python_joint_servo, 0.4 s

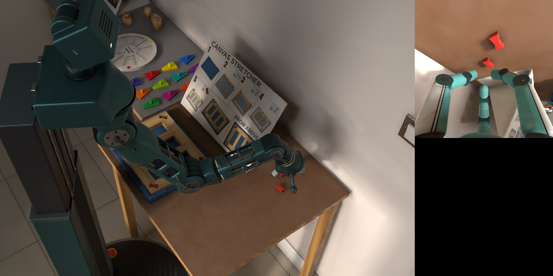R joints -10 26 84 -2 -70 -131, 596 158 70, 8 48 -87, -88 44 16, 30, tips 0 -23 152, 21 12 153, -20 11 153. Torso joints 662. Base. Camera 244 -859 1457, 5 64 -76, 100 -8 0
arm.servo_j([-0.178, 0.460, 1.460, -0.028, -1.229, -2.289])
arm.gripper.move(0.030)
arm.move_thumb(0.000, -0.023, 0.152)
arm.move_index(0.021, 0.012, 0.153)
arm.move_middle(-0.020, 0.011, 0.153)
torso.move(0.662)
base.move(0.000, 0.000, 0.000)

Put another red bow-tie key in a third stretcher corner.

arm.servo_j([-0.293, 0.561, 1.351, -0.465, -1.511, -2.051])
arm.gripper.move(0.031)
arm.move_index(0.020, 0.012, 0.153)
arm.move_middle(-0.020, 0.012, 0.153)
